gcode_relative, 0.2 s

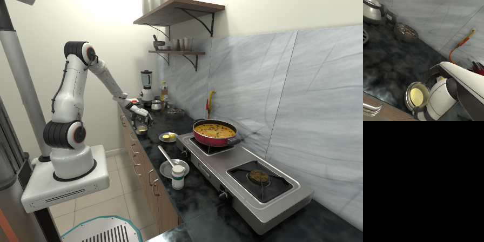R 472 425 61, 0 1 -100, 100 -8 0, 75, tips 21 17 177, 34 114 178, 9 113 178, -14 60 79, -31 59 72. Camera 199 -756 611, 43 82 -39, 89 -46 2

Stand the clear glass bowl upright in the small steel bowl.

G91 G1 X-0.4 Y0.5 Z-0.3 A0.0 B0.0 C0.0 S73.6
M100 (thumb) 0.1 -12.7 0.6
M100 (index) 0.5 6.0 0.3
M100 (middle) 0.0 6.0 0.7
